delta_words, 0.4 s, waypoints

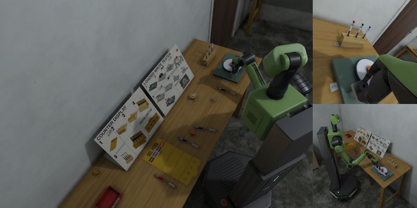R 419 1199 1137, -1 100 0, -10 0 99, 15, tips 14 27 125, 15 68 125, 7 45 69, -10 42 62. Base. Camera 1294, -9 80 59, 99 11 0

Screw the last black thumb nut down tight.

R up 1 tipaway 0 close 5t484505500i516495500m500500499r500500499 B500500500
